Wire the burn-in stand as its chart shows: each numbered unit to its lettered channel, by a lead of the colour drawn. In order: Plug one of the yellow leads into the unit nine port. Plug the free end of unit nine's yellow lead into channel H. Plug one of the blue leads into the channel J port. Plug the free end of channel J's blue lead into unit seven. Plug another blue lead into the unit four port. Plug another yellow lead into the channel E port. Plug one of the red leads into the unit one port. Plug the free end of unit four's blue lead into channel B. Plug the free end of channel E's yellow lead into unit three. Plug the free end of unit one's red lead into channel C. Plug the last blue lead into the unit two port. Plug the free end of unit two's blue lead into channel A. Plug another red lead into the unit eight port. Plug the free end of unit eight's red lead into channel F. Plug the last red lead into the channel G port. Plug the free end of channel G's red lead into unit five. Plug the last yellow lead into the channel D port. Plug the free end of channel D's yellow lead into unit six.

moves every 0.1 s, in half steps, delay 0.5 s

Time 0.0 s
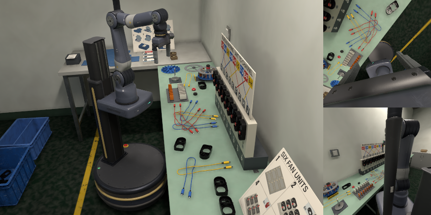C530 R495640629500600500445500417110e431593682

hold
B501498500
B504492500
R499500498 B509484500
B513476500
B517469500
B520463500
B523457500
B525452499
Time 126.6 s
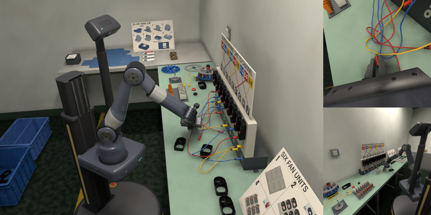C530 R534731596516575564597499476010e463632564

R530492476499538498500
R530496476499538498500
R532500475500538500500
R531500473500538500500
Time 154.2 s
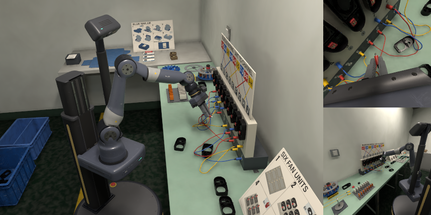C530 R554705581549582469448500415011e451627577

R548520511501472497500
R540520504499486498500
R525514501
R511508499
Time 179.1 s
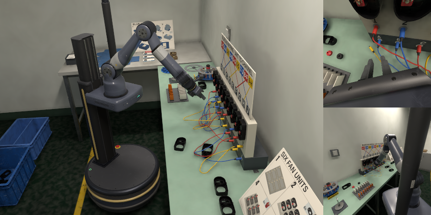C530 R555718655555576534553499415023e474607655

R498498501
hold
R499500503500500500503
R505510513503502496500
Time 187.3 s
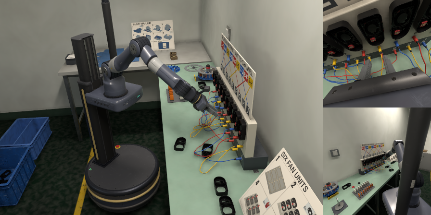C530 R559696574574567503504499400040e466619625

hold
R498498501
hold
hold
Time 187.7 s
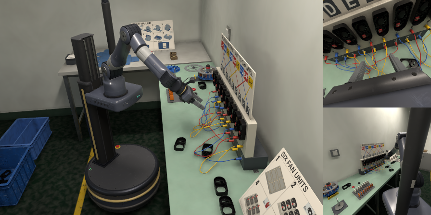C530 R544687581574568503504499400070e455603633

hold
hold
hold
hold
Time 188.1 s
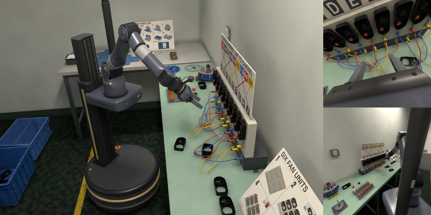C530 R542687582573568503504500400070e453602634

hold
hold
hold
hold
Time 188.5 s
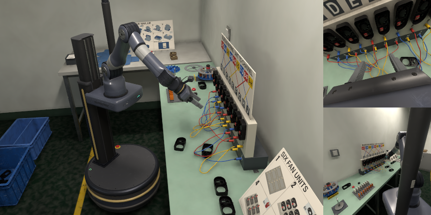C530 R542687582573568503504500400070e453602634

hold
hold
hold
hold
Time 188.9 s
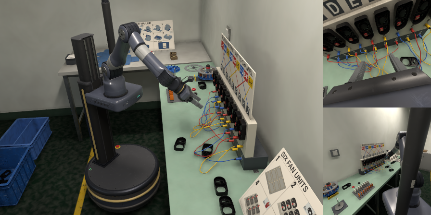C530 R542687582573568503504500400070e453602634

done
